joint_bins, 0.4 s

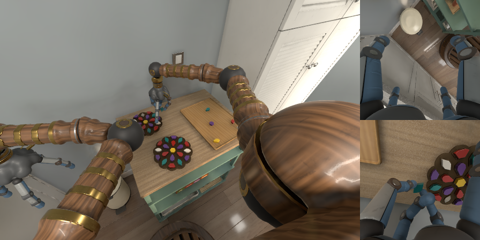R joints 43 86 -97 76 88 -82 -20, 804 -323 63, -1 0 -100, 59 81 0, 17, tips 0 -25 180, 149 0 155, 0 12 179, 25 0 126. L joints -45 79 88 116 -81 -97 20, 604 328 120, 0 0 -100, 0 -100 0, 195, tips 0 110 179, 110 0 179, 0 -110 179, -110 0 179. Torso joints 347. Base. Head -32 46. Camera 107 -45 713, 59 -37 -72, -53 -85 0

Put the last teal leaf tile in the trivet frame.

96 126 129 99 130 130 72 3 128 128 128 128 128 128 128 128 128 128 128 128 128 128 129 128 129 128 128 255 128 128 128 128 128 128 128 128 128 128 128 128 130 128 128 128 128 128
